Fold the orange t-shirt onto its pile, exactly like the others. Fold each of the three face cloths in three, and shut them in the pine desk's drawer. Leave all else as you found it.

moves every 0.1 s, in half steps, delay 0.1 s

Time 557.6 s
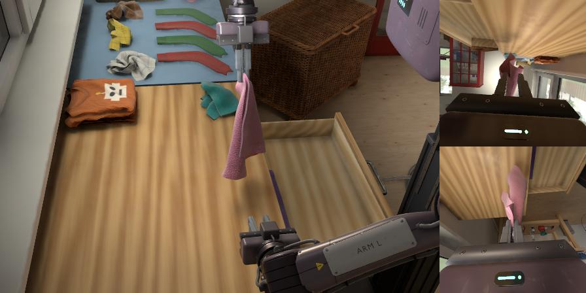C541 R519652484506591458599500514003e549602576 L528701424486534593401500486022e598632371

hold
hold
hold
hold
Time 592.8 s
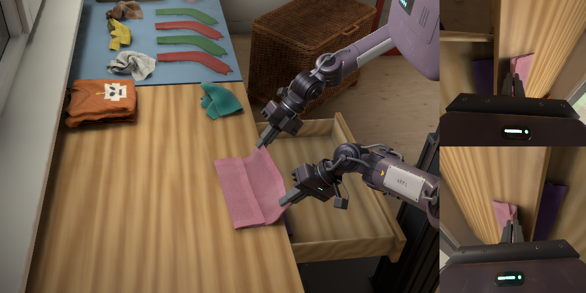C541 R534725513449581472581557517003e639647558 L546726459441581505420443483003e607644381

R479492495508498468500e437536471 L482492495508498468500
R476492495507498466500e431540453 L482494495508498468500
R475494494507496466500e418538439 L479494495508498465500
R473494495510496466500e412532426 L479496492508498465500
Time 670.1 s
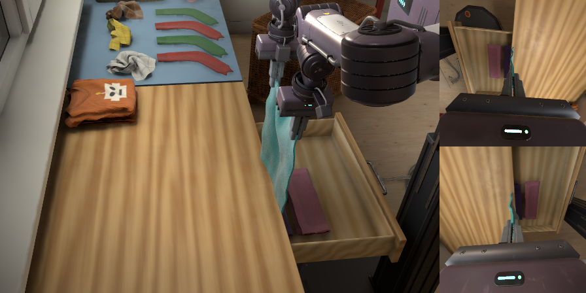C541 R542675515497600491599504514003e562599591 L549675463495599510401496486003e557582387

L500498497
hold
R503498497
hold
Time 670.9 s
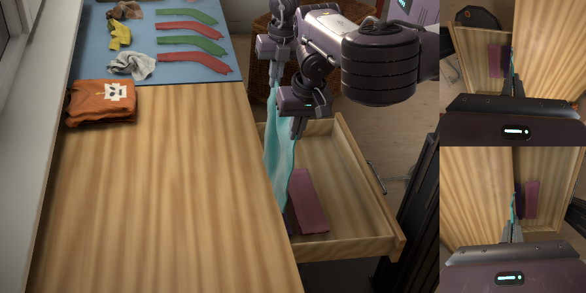C541 R541675515497600491599504514003e562599591 L549675463495599510401496486003e558582387

hold
hold
hold
hold
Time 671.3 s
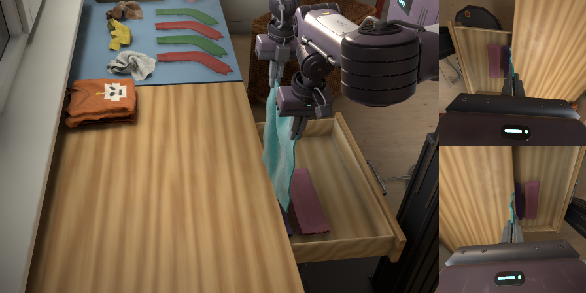C541 R541675515497600491599504514003e562599591 L549675463495599510401496486003e558582387

hold
hold
hold
hold
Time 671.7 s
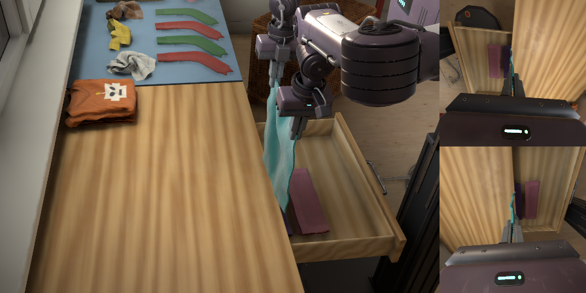C541 R541675515497600491599504514003e562599591 L549675463495599510401496486003e557582387

hold
R516504502500498497500 L517500498499500499500
R531508507499498496500e509486513 L533502497
R535510508496498496500e514474517 L535506497500498497500
R528510507496500496500e515482519 L531508498500498497500
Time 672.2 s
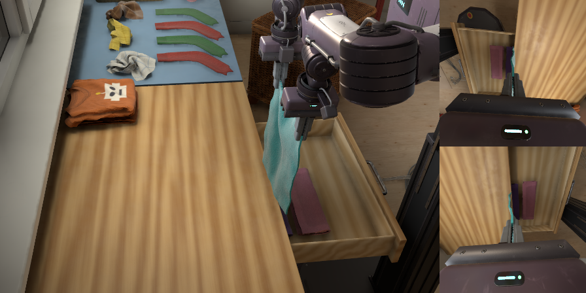C541 R545676516499599490599502514003e563598592 L553675463496599510401497486003e557582387

R523514504496500496500e512494510 L521512499500500497500
R516520502 L516516499500500497500
R508526500499498499500 L510522499
R508530500 L507528499
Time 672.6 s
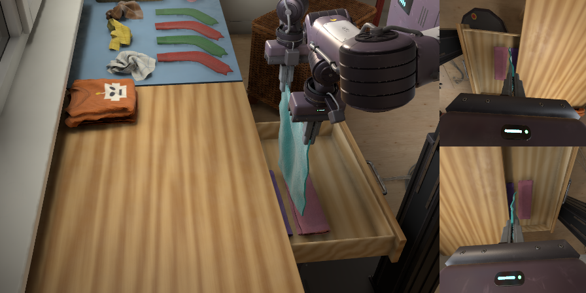C541 R549680517502599487599500515003e566596594 L557679463498600510401500486003e557584387

R508532500 L507534499
R508534500 L509536497
R507532499 L507532499
R504528499 L504528499
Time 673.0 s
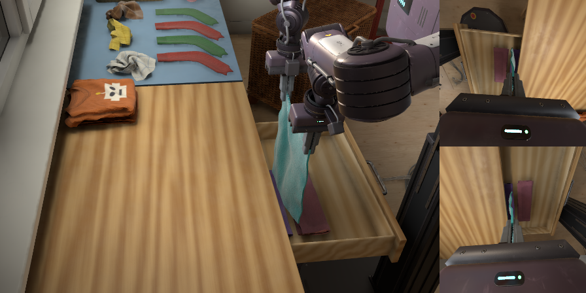C541 R550689517502599487599500515003e567599594 L558687463498600510401500486003e557590388

R499518499500500497500 L499520499501500499500
R493510496 L493512498502500496500e500502500
R482506495500500494500 L482506495502500493500e499492501
R472504493502500493500 L472504493502498493500e500496500
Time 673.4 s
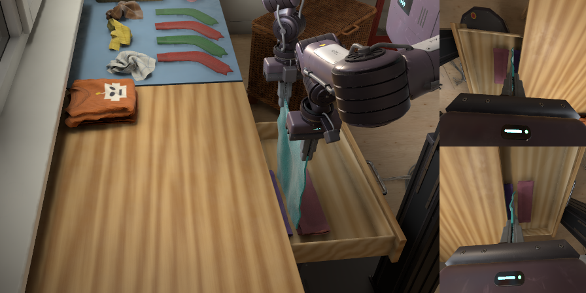C541 R549692517504599487599498515003e567600593 L557691463501599510401502486003e557592388

R463502493502500493500 L463504493502498493500
R461502490502500493500 L461504490502500493500
R462504492502500493500 L462504492500500494500
R466508493502500493500 L465506492500500494500
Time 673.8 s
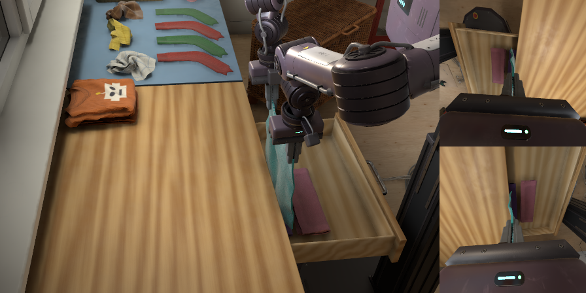C541 R540693515510599488599492515003e562602589 L548692461506599511401508485003e557591388

R468510495 L468510495502500496500
R468512495500500497500 L468514495502500496500
R468516492502500496500 L466516493
R466518493502500496500 L466518493500500497500
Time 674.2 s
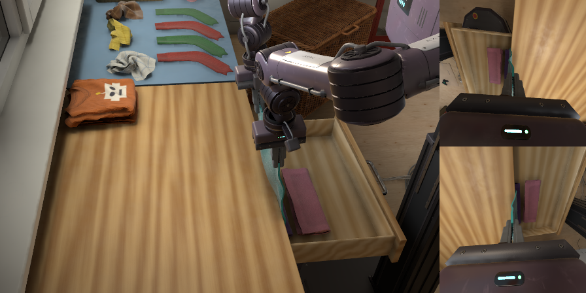C541 R533696515513598488598488515003e557603584 L540695460510599512402511486003e556592390

R466518493e475504471 L466518493502500496500
R466520493500500497500 L465520492
R466522493 L465522492
R463524493 L466524493e489510529
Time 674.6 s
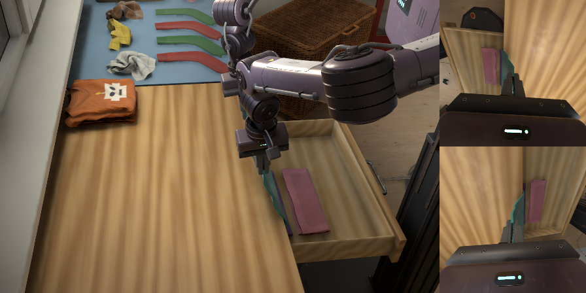C541 R524701513516598489598486515003e552605578 L532699459512599512402514486003e555594393

R463526493 L465526492e491508528
R463526493 L463526493500498500500
R465526495 L463526493
R463526493500500503500 L463526493
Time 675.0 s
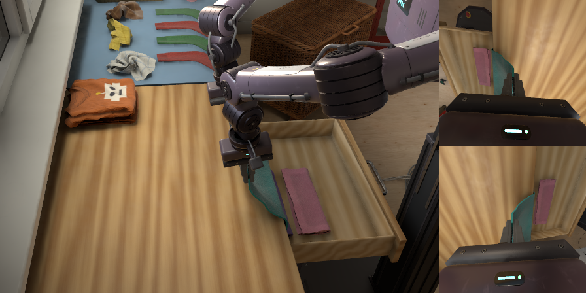C541 R516707512516598489598486515003e548607572 L523705458512599512402514485003e554596399

R463528493 L463528493500500503500
R463528493500500506500 L462528492500500506500
R463526493 L465528492498500507500
R468524495500500506500 L468524492498500507500
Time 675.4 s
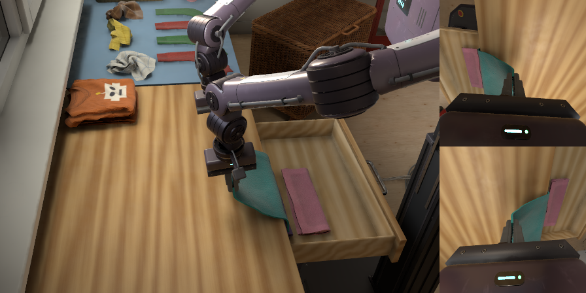C541 R507713511514598488598488515003e546610565 L515712457510599512402512485003e553600405

R472520493500500506500 L472520493500500506500
R479516495500500506500 L476516495500500506500
R483512497500500506500 L482514495
R486510497 L486512497500500503500
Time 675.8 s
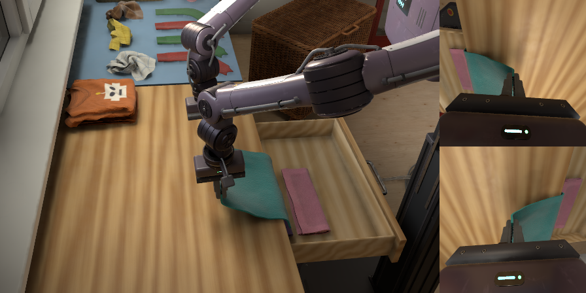C541 R501718510510599488599492515003e544612560 L508717456506599511401508486003e553604410

R489508497500500503500 L489508497498500504500
R493504496498500504500 L489506497498500504500
R499502499
hold
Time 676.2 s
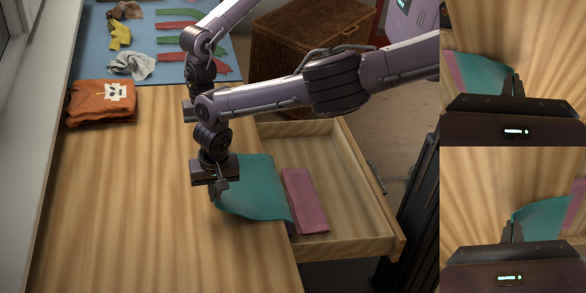C541 R498720509508599487599494515003e544613557 L505719455504599510401505486003e553605413

hold
L503498497
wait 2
R504496499 L506498497
hold
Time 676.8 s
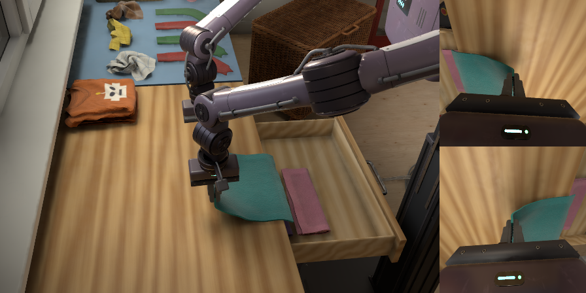C541 R498720509507599487599494515003e544613558 L505719455504599510401505486003e553606413

hold
hold
R499498499 L499498499
R494498500 L493498498501498501500
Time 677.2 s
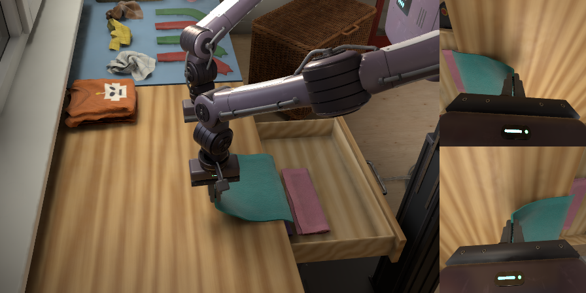C541 R498720509507599487599494515003e544613558 L505719455504599510401505486003e553606413

L494498497
R500496500500500503500 L500500497501500501500
R503496500500500508500 L507500499500500508500
R510498502498500516500 L513498499498500516500
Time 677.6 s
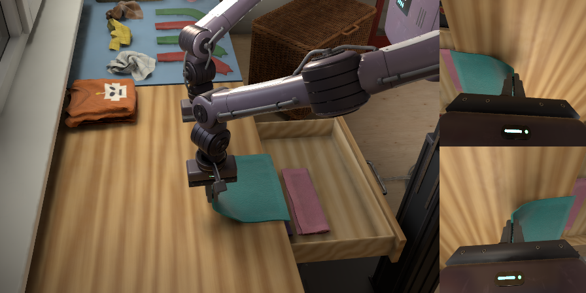C541 R497720510506599487599496515003e544613557 L504719455502599511401504485003e553606413

R517498501497500517500 L518498502498500518500
R523496501497500520500 L525498504498500518500
R524496502497500520500 L531500504498500518500e507492469
R525498504498500518500 L532500502498500518500
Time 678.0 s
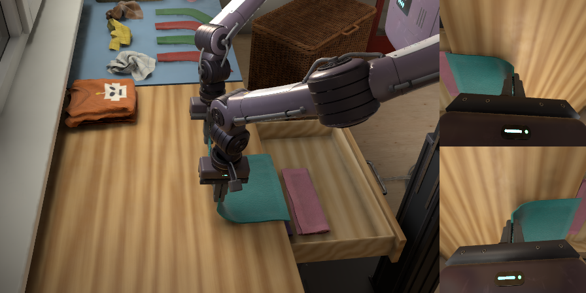C541 R501720510491598485598511515003e550613570 L509719456488599509402489486003e554604403

R524498502497500520500 L531500504497500520500
R525498501497500520500 L530502502497500520500
R524500502497500520500 L527502502499500520500
R521504502497500520500 L524504502499500520500
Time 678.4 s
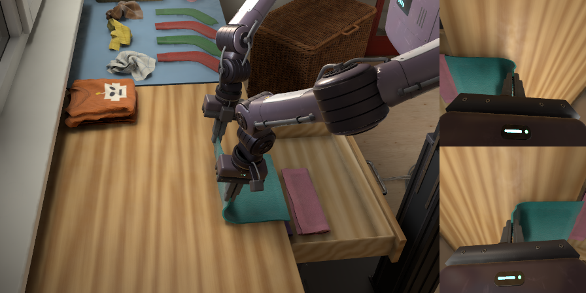C541 R505719511479596483596524514003e554613576 L514720457475597507404476486003e555604399

R520508501497500520500 L521510499498500521500
R518510499496500523500 L520512501496500523500
R518514502496500523500 L520516501495500521500
R518518502496500523500 L518518502497500520500e514532498
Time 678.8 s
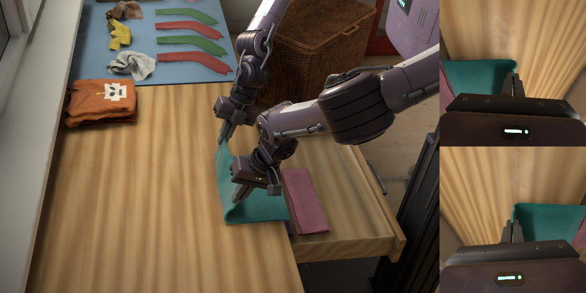C541 R509722511464592481591538513003e560614582 L518722457460592505409461486003e557606397

R518520502498500521500 L516518502498500521500e514534498
R518518499498500521500 L514518500496500523500e514532500
R516518499496500523500 L516518499498500521500e516534502
R514518500497500520500 L516518499498500521500e516532502
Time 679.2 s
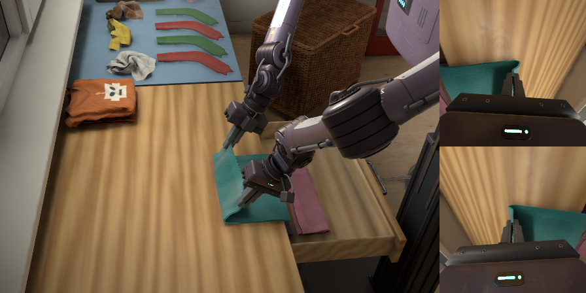C541 R513726512451585479584552512003e564617584 L522726458447585503416448488003e560613396

R514518500497500520500 L514518500497500520500e512530507
R511518500497500520500 L514520500498500518500e511528514
R513520502498500518500 L513520502498500518500e508526520
R513516499498500518500 L513518502498500518500e505524526
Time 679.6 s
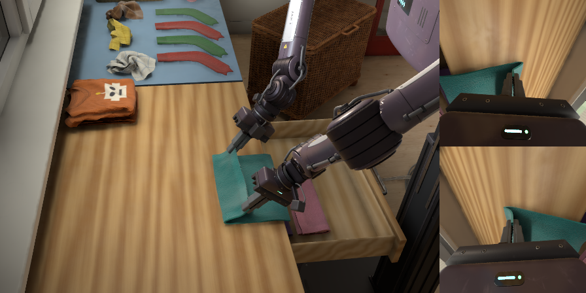C541 R515731512439576477576564511003e566621582 L524731458436577501424436489003e563620398

R511514500498500516500 L510514502498500516500e503520527
R508512500498500513500 L508512500498500513500e506516521
R506510500498500510500 L507510499498500510500e508516514
R506506497498500507500 L504508499500500508500e507514510
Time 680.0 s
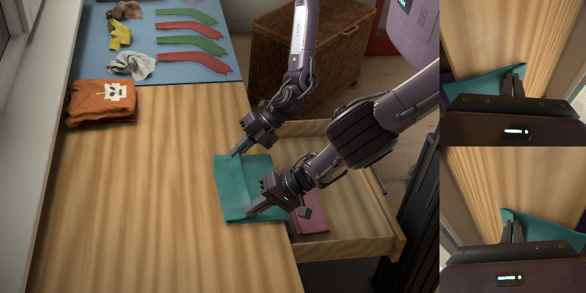C541 R517734513432569476569571510003e568627579 L526734458428569500431428490003e564624403

R504502499
R503500500500500503500 L503500500
hold
hold
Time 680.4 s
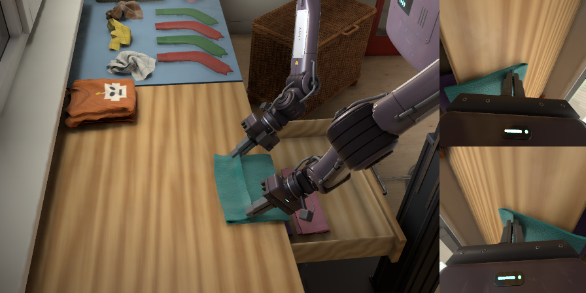C541 R517735513430567476567573510003e568628578 L526735458426567500433427490003e565626404

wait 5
R497494497500500500510 L497496497500500500510
R493492496500500500511 L492492497500500500511e503500489
R493492498 L493490498e506502486
R496492498500500500511 L499492499499500499515e506504489
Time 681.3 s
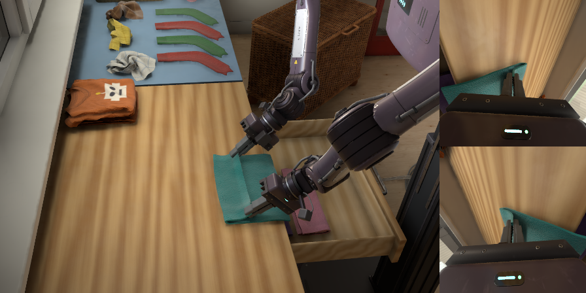C541 R517734512430568476568573510007e568628578 L525734458426568500433427490003e565626403

R501490499 L501492499e503500492
R504492499 L504494499500500500506
R513494502 L511494500
R520494503 L520496501
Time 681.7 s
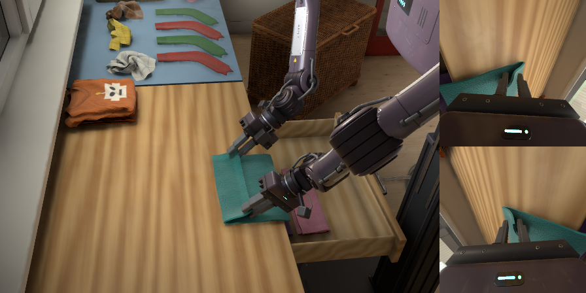C541 R516733512430568476568573510018e568627579 L525733458427568500432427490019e566626401

R528496504 L528496501
R534496501499500501503 L532496502500500503500
R539494504500500506500 L538494505500502506500
R542492507498498510504 L539494507501504510504e499508520
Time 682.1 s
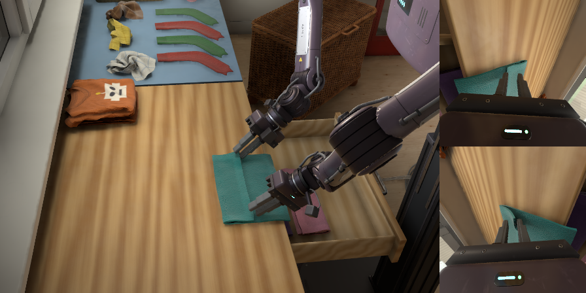C541 R522732513430567476567573510018e570627580 L530732459427568500432427490019e566626402

R544492508497498511500 L542492507502504511500e525534506
R545492507497498511500 L545492507501504513500e550556494
R549492506497498514500 L547492503501504516505e559562499
R551492507495498515500 L548494502501504516500e562562508
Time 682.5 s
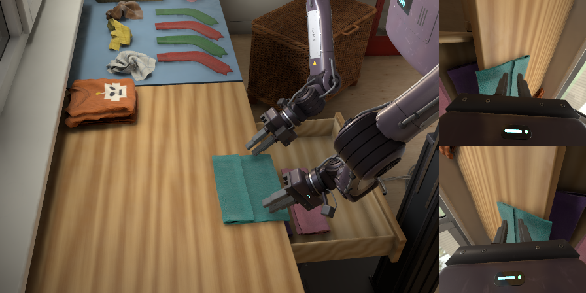C541 R532731515425561473561579509022e575631580 L540731461421561503439421492019e574636404

R551496510495498515504 L549496503501504516507e562556516
R545500510498500516500e537528493 L545498504499502517500e559550524
R538502508498500516500e543530493 L538500505499500517509e554542529
R534504507498500513500e540526493 L534502507500500514500e556538522
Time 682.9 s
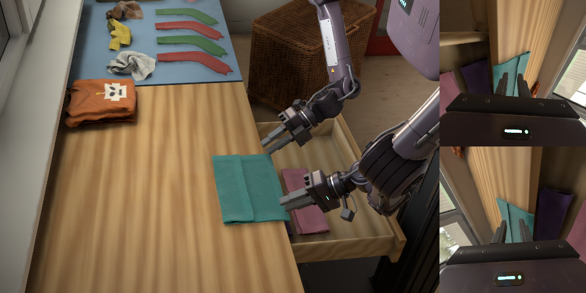C541 R541730517420552471553585508026e580635579 L549730462416553505446416493026e583644406

R530504505500500511500e536522491 L532504511500500511500e589542496
R527506505498500513503e540524487 L528508501497500514500e608542489
R527510505497500514500e546528482 L527510494497500517500e596532506
R523514504497500514500e545528477 L521512496498500516500e572522521
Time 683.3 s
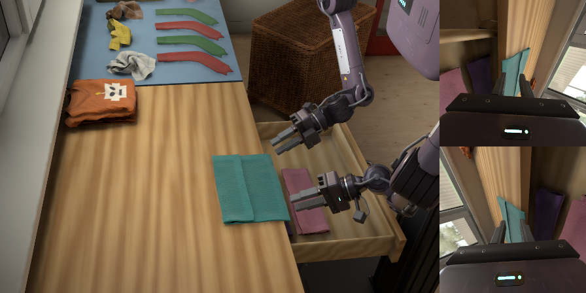C541 R547731519415544470544589507029e589641577 L556731464411545504455411494028e601653408

R513514502498500513500e536526474 L513516499498500513503e549514528
R503516500500500511500e529524473 L504518502500500511500e534510531
R500520500500500508500e526522473 L500520500500500508500e530508532
R501522499498500507500e528520471 L501522499498500507500e529506533
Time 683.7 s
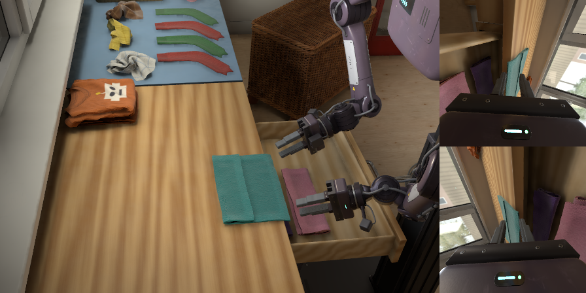C541 R550735520412535469535593505029e597646572 L559735463407535504464407495031e613657413

R501524499498500507500e532522467 L500524497498500507500e533506541
R501520499e526516473 L501520499500500506500e529504536
R501510499501502501500 L501510499
hold
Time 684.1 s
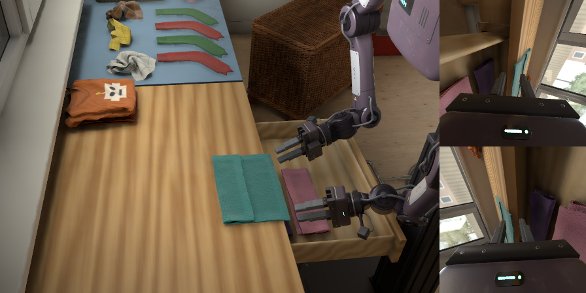C541 R550740520410531469531595504029e603651565 L558740463405531503469405496031e620658421

R501498499
hold
hold
hold
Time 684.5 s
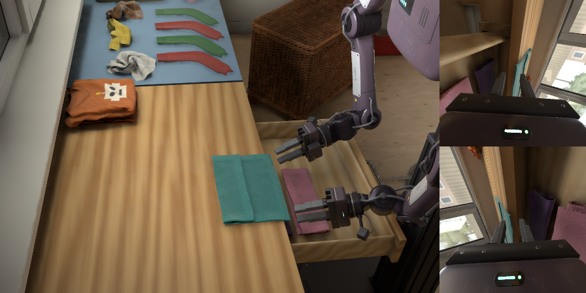C541 R550740520410531470531595504029e604651565 L558740463405531503469405495031e620658422

R500500500
hold
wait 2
R493498496 L496500498
R486498494 L487500498
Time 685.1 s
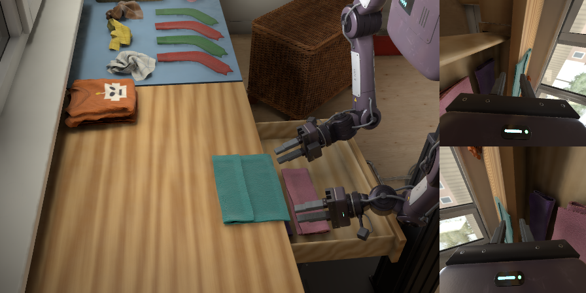C541 R550740520410531470531595504029e603651565 L558740463405531503469405496031e620658422

R483498494e501500501 L482500498
R486500494e504500502 L482498498500502500497
R486498494 L483498497
R485498492500498500497 L483500497500500500500
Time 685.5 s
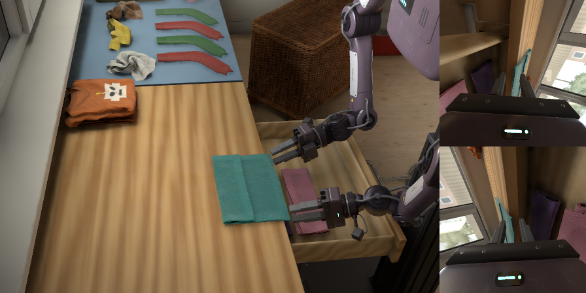C541 R546740519410531470531595504029e604651565 L554740463405531504469405496031e618658421

R483498494 L482500498
R485498495501500501494 L483498499500500500495
R490498498 L489498500
R497498497500500500495 L496500498500500500495
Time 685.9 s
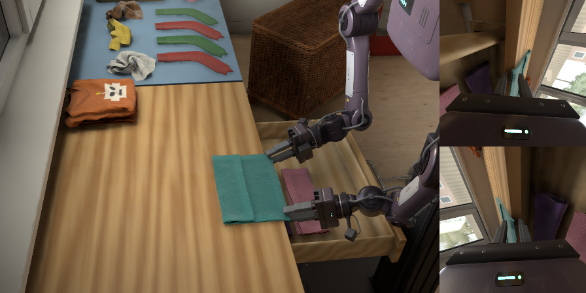C541 R542740518410530469530595505023e602651565 L550740463405531504469405496023e616658421

R501498499 L501498499
R504498499 L504496499
R506498500 L504498499
hold
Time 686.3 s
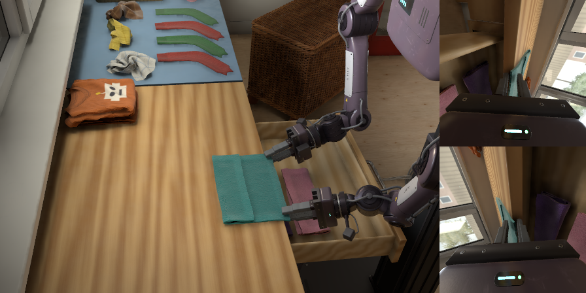C541 R542740517410530469530595505018e601651565 L550740463405531504469405496018e616658420

hold
R501498499
R501498499500500500482 L501498499500500500482
hold
hold
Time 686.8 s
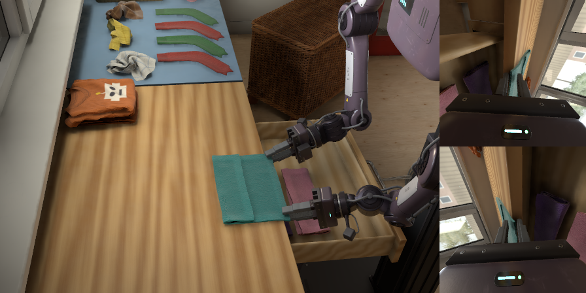C541 R542740517410531469531595505018e602651565 L550740463405531504469405496018e616658420

hold
hold
R501500499500500500500
hold
